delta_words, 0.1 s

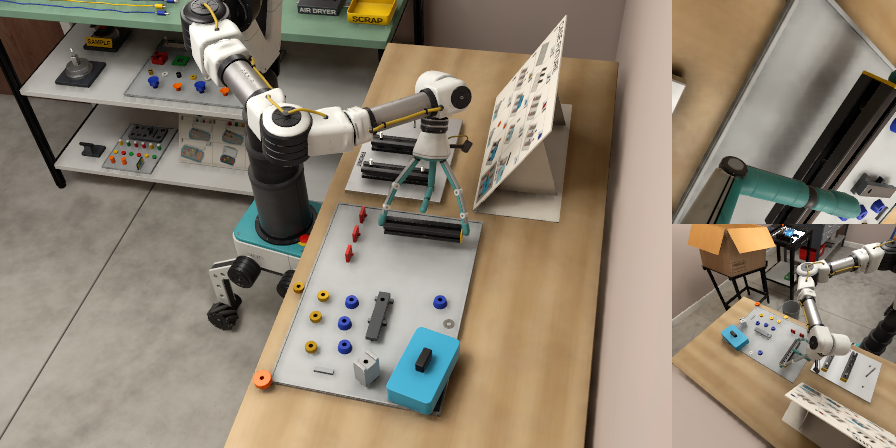R 74 1339 1264, -13 86 -50, -22 -52 -83, 161, tips 0 54 154, 94 48 195, -88 50 198. Base. Camera 1375, -7 72 69, 100 9 0

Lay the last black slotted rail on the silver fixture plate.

R up 26 tipaway 1 close 15t500500500i484497506m516497505 B500500500
